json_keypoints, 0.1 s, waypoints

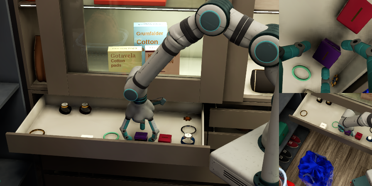R 579 167 47, 9 -10 -99, -70 70 -14, 80, tips 0 -48 179, 44 26 179, -44 25 179. Camera -565 1025 1017, 71 -53 -48, -60 -80 -1
{"arm": {"points": [568.1, 178.7, 166.3, 614.4, 131.8, 54.3, 544.4, 201.8, 40.6], "thumb": [0.0, -48.0, 178.9], "index": [43.7, 25.5, 179.2], "middle": [-43.9, 25.2, 179.0]}}

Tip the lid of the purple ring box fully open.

{"arm": {"points": [555.2, 192.3, 167.9, 613.1, 134.3, 67.0, 545.2, 202.3, 38.7], "thumb": [0.0, -48.3, 177.4], "index": [43.6, 25.6, 179.3], "middle": [-43.8, 25.1, 179.1]}}
